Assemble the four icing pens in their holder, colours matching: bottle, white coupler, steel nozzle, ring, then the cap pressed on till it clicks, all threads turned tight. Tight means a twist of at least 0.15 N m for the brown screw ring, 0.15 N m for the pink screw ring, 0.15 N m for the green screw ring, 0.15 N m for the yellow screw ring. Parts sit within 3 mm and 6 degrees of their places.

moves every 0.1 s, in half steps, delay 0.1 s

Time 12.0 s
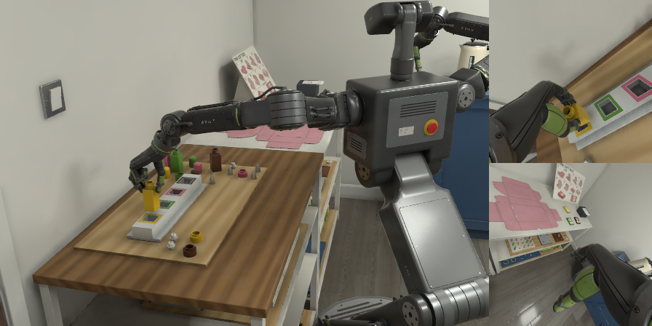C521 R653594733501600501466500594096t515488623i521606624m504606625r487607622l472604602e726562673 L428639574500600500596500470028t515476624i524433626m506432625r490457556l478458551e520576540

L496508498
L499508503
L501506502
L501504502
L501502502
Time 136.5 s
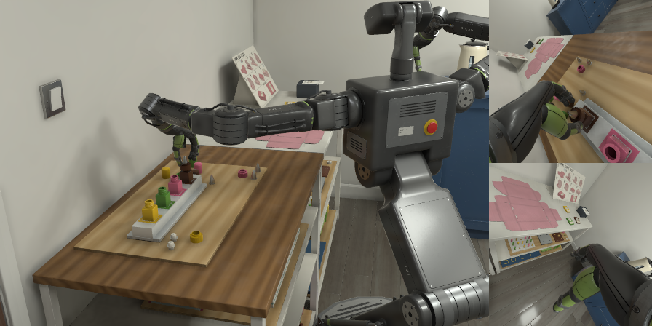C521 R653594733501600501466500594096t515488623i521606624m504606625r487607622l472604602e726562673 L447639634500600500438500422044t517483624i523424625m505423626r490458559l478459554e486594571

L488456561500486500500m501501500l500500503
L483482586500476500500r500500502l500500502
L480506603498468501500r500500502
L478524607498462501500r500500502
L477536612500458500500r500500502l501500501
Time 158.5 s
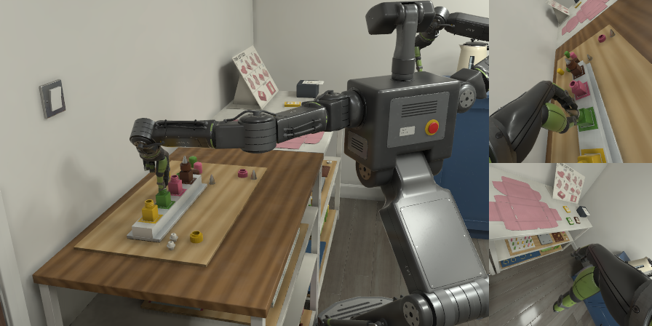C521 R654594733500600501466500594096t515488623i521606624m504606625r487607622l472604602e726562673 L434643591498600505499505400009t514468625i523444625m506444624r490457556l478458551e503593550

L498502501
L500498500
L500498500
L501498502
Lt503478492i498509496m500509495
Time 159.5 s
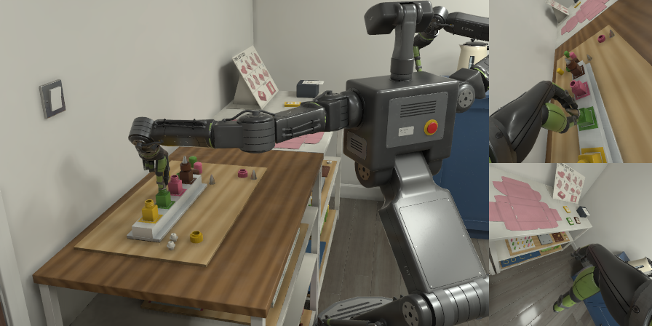C521 R653594733501600501466500594096t515488623i521606624m504606625r487607622l472604602e726562673 L434642591499600504499504400010t514468625i524443625m506443625r490457556l478458551e503593550

L502492503t500505500i500495500m499495500
L502472503t500515499i500483500m500482500r500500503l500501504
L502450506t501514500i500483500m501482500r500501503l500501503
L503440522t501509500m501487500r500502507l501502506e493476507
L504442545r500501504l500501503e491476511
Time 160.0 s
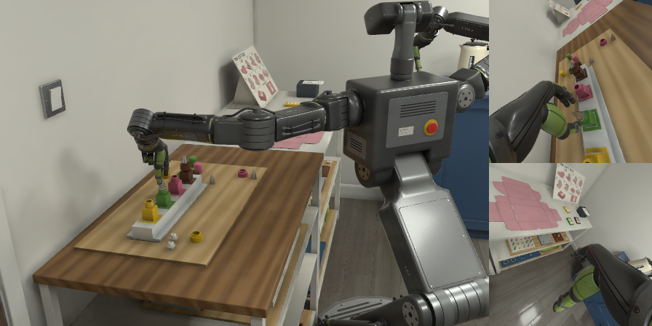C521 R653594733501600501466500594096t515488623i521606624m504606625r487607622l472604602e726562673 L434635592499600504499504400043t515483624i524425625m506425625r490458559l478459554e503591550

L505464576499504498500r500500504l500500503e486484519
L504492596r500500502l500500502
L506516609497506499500
L507532614498506501500r500500502
L507542618498506501500l501500501
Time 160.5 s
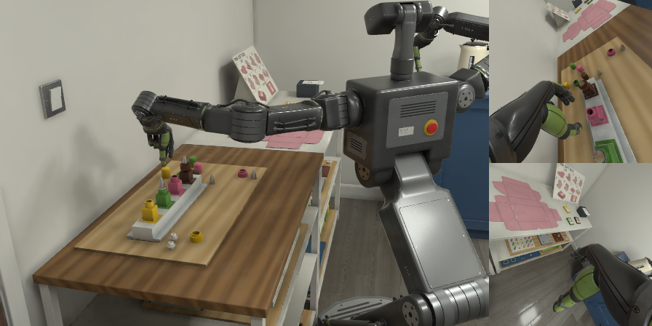C521 R653594733501600501466500594096t515488623i521606624m504606625r487607622l472604602e726562673 L435632614499600503495503400046t515484625i523423625m506422625r490459564l478461558e498588556

L507546618497508499500r500500502
L508548620499508498500r500501501
L508548615500506500500
L508546608498506501500
L507544599498506501500
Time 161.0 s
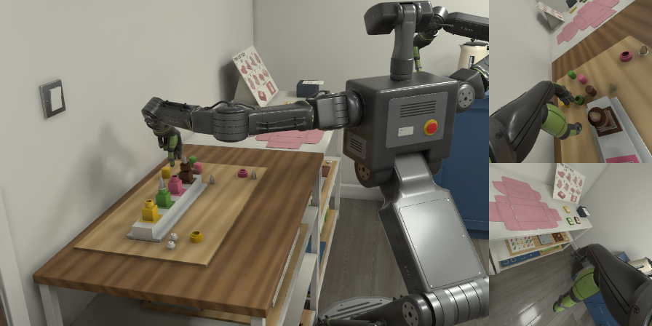C521 R653594733501600501466500594096t515488623i521606624m504606625r487607622l472604602e726562673 L437645646500600501488501401046t515484625i523423625m506422625r490460566l479461559e487592571

L507536578
L505530554500502500500
L503518529
L503512512
L501504502
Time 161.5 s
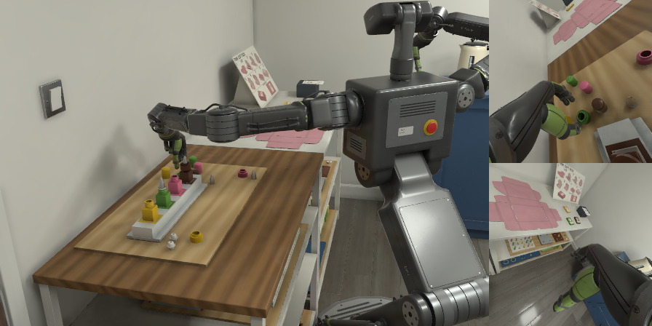C521 R653594733501600500466500594096t515488623i521606624m504606625r487607622l472604602e726562673 L438654661501600500486500401046t515484625i523423625m506422625r490460566l479461559e481597584

L500502500
hold
L503498501
hold
hold
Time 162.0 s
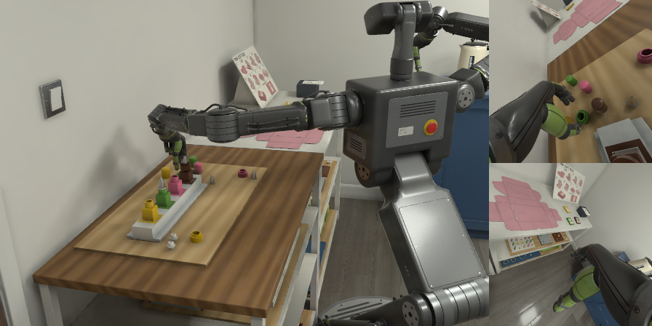C521 R653594733501600500466500594096t515488623i521606624m504606625r487607622l472604602e726562673 L438655661500600500486500401046t515484625i523423625m506422625r490460566l479461559e481598585

hold
hold
hold
L502498499
hold
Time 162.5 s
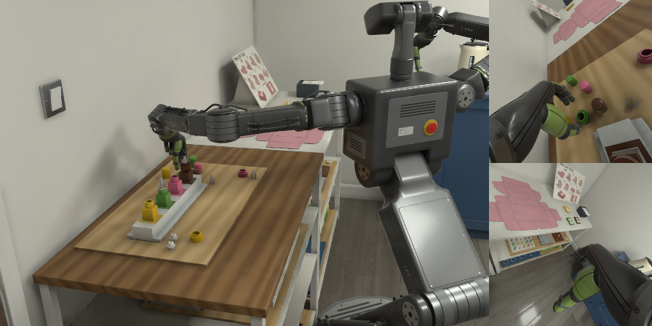C521 R653594733501600500466500594096t515488623i521606624m504606625r487607622l472604602e726562673 L438655661500600500486500401046t515484625i523423625m506422625r490460566l479461559e481598584

L502498499
hold
hold
L501514497
L499530496
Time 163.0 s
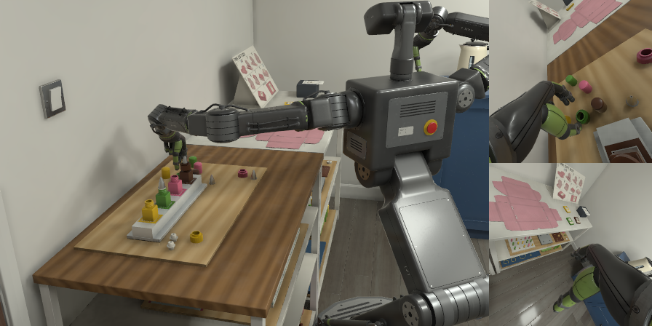C521 R653594733501600501466500594096t515488623i521606624m504606625r487607622l472604602e726562673 L437655661500600500486500401046t515484625i523423625m506422625r490460566l479461559e481598584

L501538497
L500536500
L501534502
L501526502
L502514499
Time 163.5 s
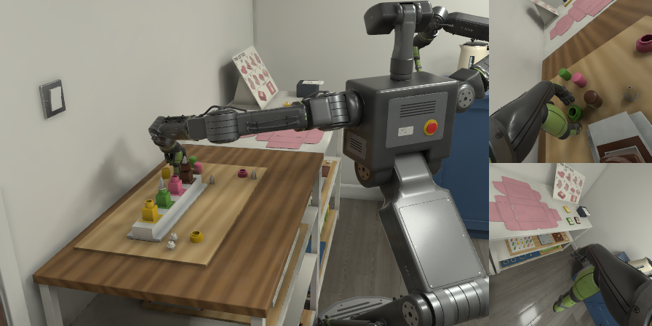C521 R653594733501600501466500594096t515488623i521606624m504606625r487607622l472604602e726562673 L437665661501600500486500401046t515484625i523423625m506422625r490460566l479461559e481599586

hold
hold
hold
L501498502t500494500i500505500m500505500
hold
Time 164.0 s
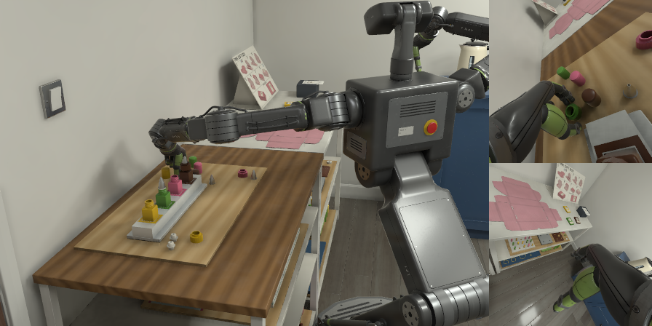C521 R653594733501600501466500594096t515488623i521606624m504606625r487607622l472604602e726562673 L437666660500600500486500401046t515484625i523423625m506423625r490460566l479461559e481599586

Lt500494500i500505500m500505500
Lt500495500i500505500m500505500
L503498501t500495500i500505500m500505500
Lt500495500i500505500m500505500
Lt500499500i500501500m500501500
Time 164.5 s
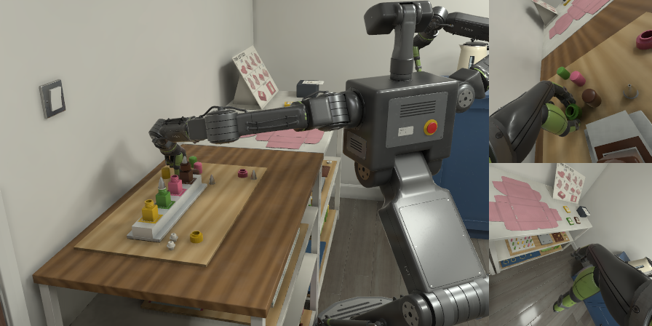C521 R653594733501600500466500594096t515488623i521606624m504606625r487607622l472604602e726562673 L437666661500600500486500401030t515476625i524431626m506430625r490460566l479461559e481599586

Lt501491498i500503499m500503499r500500499
Lt501482495i499507498m500507497r500500497l500500498
Lt502477493i499510497m500510496
L502486499r500500497l501500497
L502464499i498512497m499511496r500500497
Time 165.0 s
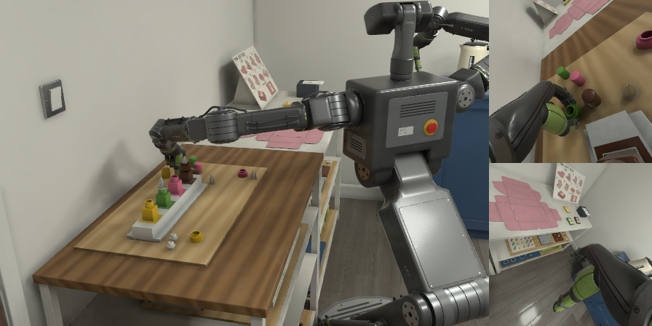C521 R653594733501600500466500594096t515488623i521606624m504606625r487607622l472604602e726562673 L437666661500600500486500401027t515474624i524432625m506431625r490460563l479460557e481599586

L502444499l501499498
L501432497r500500497l500500498
L501428490500488500500
L500426478500464500500r499500497l500500498
L500428464500440500500
